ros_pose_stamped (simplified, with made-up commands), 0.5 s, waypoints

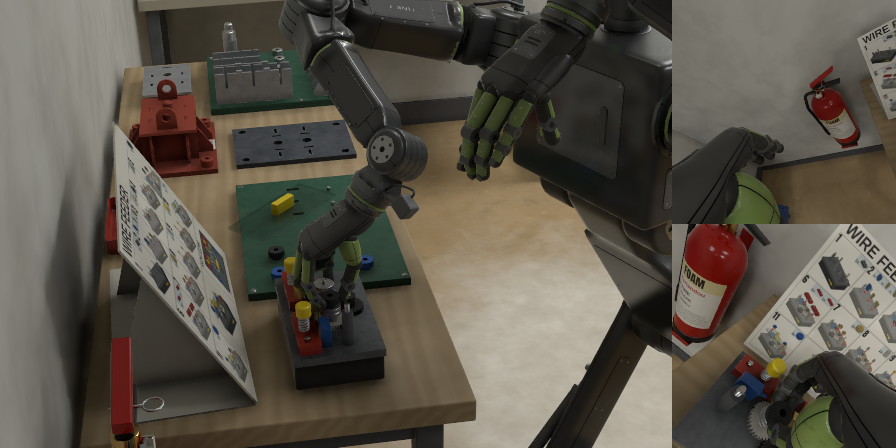R 466 -82 964, -1 0 -100, 95 -32 -1, 16, tips 14 32 124, 24 63 124, 6 63 124, -10 40 62, -21 39 56. L 403 212 1278, 0 0 -100, -100 0 0, 96, tips 15 12 123, 21 -106 124, 4 -106 125, -13 -107 122, -28 -104 102. Base. Camera 1109 1028 1766, -45 -76 -47, -85 53 -4
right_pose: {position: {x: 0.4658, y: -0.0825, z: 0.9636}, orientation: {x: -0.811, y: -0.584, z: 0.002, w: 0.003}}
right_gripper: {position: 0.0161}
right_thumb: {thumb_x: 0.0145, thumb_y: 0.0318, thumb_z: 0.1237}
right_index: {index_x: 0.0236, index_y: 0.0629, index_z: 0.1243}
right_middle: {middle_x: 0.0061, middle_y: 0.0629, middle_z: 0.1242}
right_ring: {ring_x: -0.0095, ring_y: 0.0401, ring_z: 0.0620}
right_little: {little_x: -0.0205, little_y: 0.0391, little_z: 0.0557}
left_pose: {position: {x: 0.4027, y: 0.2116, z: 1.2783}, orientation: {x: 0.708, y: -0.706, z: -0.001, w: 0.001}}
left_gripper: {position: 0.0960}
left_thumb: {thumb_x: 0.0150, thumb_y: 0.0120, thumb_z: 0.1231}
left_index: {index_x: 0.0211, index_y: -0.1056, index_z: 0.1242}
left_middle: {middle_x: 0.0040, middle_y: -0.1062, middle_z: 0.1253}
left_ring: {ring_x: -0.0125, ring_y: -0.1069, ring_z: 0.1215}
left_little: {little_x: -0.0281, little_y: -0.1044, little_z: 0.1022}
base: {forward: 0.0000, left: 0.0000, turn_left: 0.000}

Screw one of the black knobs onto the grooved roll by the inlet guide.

right_pose: {position: {x: 0.4686, y: -0.0837, z: 0.9636}, orientation: {x: -0.999, y: -0.046, z: 0.005, w: 0.009}}
right_gripper: {position: 0.0018}
right_thumb: {thumb_x: 0.0174, thumb_y: 0.0538, thumb_z: 0.1156}
right_index: {index_x: 0.0216, index_y: 0.0531, index_z: 0.1213}
right_middle: {middle_x: 0.0059, middle_y: 0.0520, middle_z: 0.1203}
right_ring: {ring_x: -0.0099, ring_y: 0.0410, ring_z: 0.0580}
right_little: {little_x: -0.0210, little_y: 0.0402, little_z: 0.0517}
left_pose: {position: {x: 0.4032, y: 0.2121, z: 1.2781}, orientation: {x: 0.708, y: -0.706, z: 0.000, w: 0.001}}
base: {forward: 0.0001, left: 0.0000, turn_left: 0.000}
